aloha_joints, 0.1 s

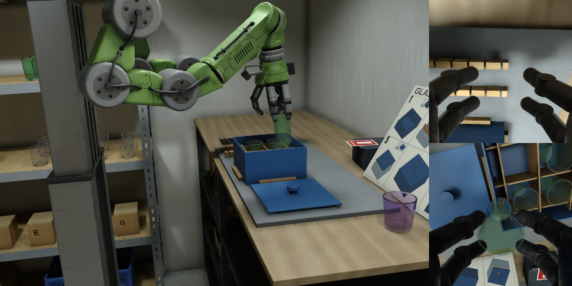R joints -18 -28 96 58 106 163 43, 458 -80 214, 13 3 -99, 17 98 5, 31, tips 19 -23 146, 18 24 146, -18 25 146, -18 -24 146. L joints 11 -8 85 36 121 147 -70, 519 279 153, 0 0 -100, 100 1 0, 46, tips 19 31 146, 18 -31 146, -18 -31 146, -18 32 147. Torso joints 807. Base. Camera 134 -1187 452, 12 96 -26, 99 -14 -5
[0.186, -0.144, 1.484, 0.621, 2.106, 2.567, -1.216, 0.37, 0.019, 0.031, 0.146, 0.018, -0.031, 0.146, -0.018, -0.031, 0.146, -0.018, 0.032, 0.147, -0.308, -0.487, 1.670, 1.016, 1.843, 2.852, 0.758, 0.24, 0.019, -0.023, 0.146, 0.018, 0.024, 0.146, -0.018, 0.025, 0.146, -0.018, -0.024, 0.146, 0.807, 0.000, 0.000, 0.000]

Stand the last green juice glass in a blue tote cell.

[0.185, -0.141, 1.479, 0.622, 2.109, 2.564, -1.214, 0.37, 0.019, 0.031, 0.146, 0.018, -0.031, 0.146, -0.018, -0.032, 0.146, -0.018, 0.032, 0.147, -0.430, -0.597, 1.669, 1.136, 1.849, 2.852, 0.761, 0.13, 0.018, -0.008, 0.141, 0.018, 0.002, 0.138, -0.018, 0.002, 0.138, -0.018, -0.002, 0.138, 0.807, 0.000, 0.000, 0.000]
